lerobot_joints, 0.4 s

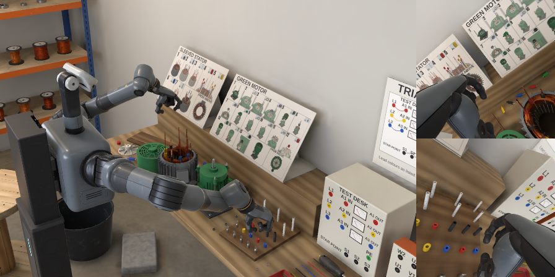R joints 72 100 -102 118 43 -40 84, 549 -423 89, -1 0 -100, 94 -35 -1, 8, tips 17 29 108, 25 63 109, 6 44 75, -13 40 66. L joints 34 62 -12 128 53 -100 52, 546 260 289, 0 0 -100, -99 -11 1, 28, tips 17 -16 108, 27 -78 109, 6 -44 75, -13 -40 66. Torso joints 610. Base. Camera -402 -1595 1292, 46 74 -48, 85 -53 0
{"right_j1.pos": 72.1, "right_j2.pos": 99.8, "right_j3.pos": -102.5, "right_j4.pos": 117.9, "right_j5.pos": 42.5, "right_j6.pos": -40.2, "right_j7.pos": 84.0, "right_grip.pos": 8, "right_thumb_x.pos": 17.1, "right_thumb_y.pos": 29.5, "right_thumb_z.pos": 107.7, "right_index_x.pos": 25.5, "right_index_y.pos": 63.5, "right_index_z.pos": 108.9, "right_middle_x.pos": 5.6, "right_middle_y.pos": 43.7, "right_middle_z.pos": 74.8, "right_ring_x.pos": -13.1, "right_ring_y.pos": 40.1, "right_ring_z.pos": 66.3, "left_j1.pos": 34.4, "left_j2.pos": 61.6, "left_j3.pos": -12.3, "left_j4.pos": 127.7, "left_j5.pos": 53.0, "left_j6.pos": -100.4, "left_j7.pos": 52.0, "left_grip.pos": 30, "left_thumb_x.pos": 16.9, "left_thumb_y.pos": -15.7, "left_thumb_z.pos": 107.7, "left_index_x.pos": 26.8, "left_index_y.pos": -77.5, "left_index_z.pos": 109.4, "left_middle_x.pos": 5.6, "left_middle_y.pos": -43.7, "left_middle_z.pos": 74.6, "left_ring_x.pos": -13.1, "left_ring_y.pos": -40.5, "left_ring_z.pos": 66.3, "t1.pos": 609.6, "forward.pos": 0.0, "left.pos": 0.0, "turn_left.pos": 0.0}

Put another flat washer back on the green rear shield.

{"right_j1.pos": 68.5, "right_j2.pos": 100.2, "right_j3.pos": -108.8, "right_j4.pos": 108.5, "right_j5.pos": 36.3, "right_j6.pos": -31.2, "right_j7.pos": 91.3, "right_grip.pos": 8, "right_thumb_x.pos": 17.3, "right_thumb_y.pos": 30.0, "right_thumb_z.pos": 107.8, "right_index_x.pos": 25.4, "right_index_y.pos": 63.6, "right_index_z.pos": 108.8, "right_middle_x.pos": 5.6, "right_middle_y.pos": 43.7, "right_middle_z.pos": 74.2, "right_ring_x.pos": -13.2, "right_ring_y.pos": 40.3, "right_ring_z.pos": 66.3, "left_j1.pos": 34.4, "left_j2.pos": 61.6, "left_j3.pos": -12.3, "left_j4.pos": 127.7, "left_j5.pos": 52.9, "left_j6.pos": -100.4, "left_j7.pos": 52.0, "left_grip.pos": 30, "left_thumb_x.pos": 17.0, "left_thumb_y.pos": -15.7, "left_thumb_z.pos": 107.7, "left_index_x.pos": 26.9, "left_index_y.pos": -77.9, "left_index_z.pos": 109.3, "left_middle_x.pos": 5.6, "left_middle_y.pos": -43.9, "left_middle_z.pos": 74.4, "left_ring_x.pos": -13.3, "left_ring_y.pos": -40.6, "left_ring_z.pos": 66.0, "t1.pos": 609.7, "forward.pos": 0.0, "left.pos": 0.0, "turn_left.pos": 0.0}
